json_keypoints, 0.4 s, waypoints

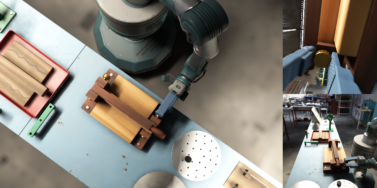R 472 -317 64, 16 -99 0, 14 2 -99, 29. Base. Camera 437 -390 1314, -6 6 -100, 71 71 0
{"arm": {"points": [452.7, -198.8, 63.4, 468.9, -317.6, 88.0, 475.5, -316.8, 39.9]}, "base": [0.0, 0.0, 0.000]}

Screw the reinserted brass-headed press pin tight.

{"arm": {"points": [462.1, -197.2, 72.4, 465.0, -318.3, 82.1, 499.1, -312.7, 64.7]}, "base": [-0.1, -0.1, 0.000]}
